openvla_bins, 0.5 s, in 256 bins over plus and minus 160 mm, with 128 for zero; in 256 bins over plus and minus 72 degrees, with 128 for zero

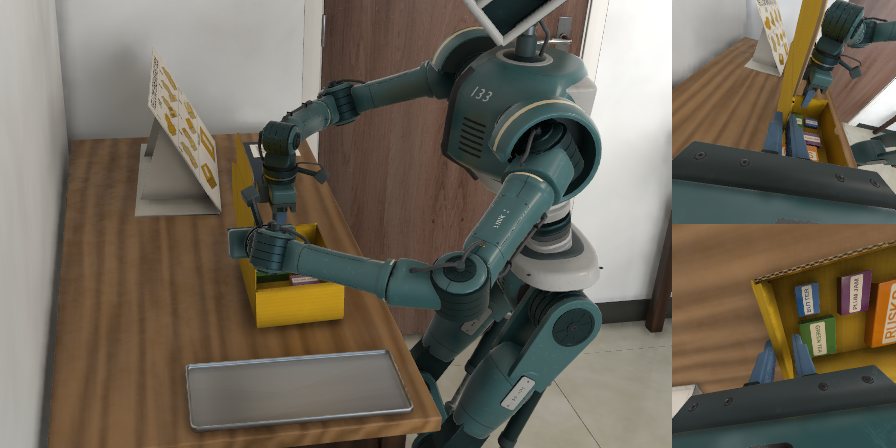R -116 18 1939, -4 89 46, 21 46 -86, 23. L -145 17 1693, -21 -12 97, 98 -7 20, 6. Base. Camera 976, 4 -89 -46

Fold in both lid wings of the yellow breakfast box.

116 69 140 110 129 124 53 128 128 128 128 128 128 0 128 128 128
